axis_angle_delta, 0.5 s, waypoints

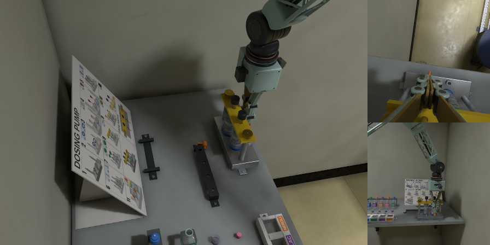R 261 -753 85, 0 0 -100, -1 100 0, 0. Base. Camera 658 -42 885, -18 -66 -73, -98 22 4

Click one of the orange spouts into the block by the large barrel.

position: 0.0 0.0 0.2; rotation: -0.10 -0.99 -0.03 0.1; gripper: 2.3
base: 0.0 0.0 0.0
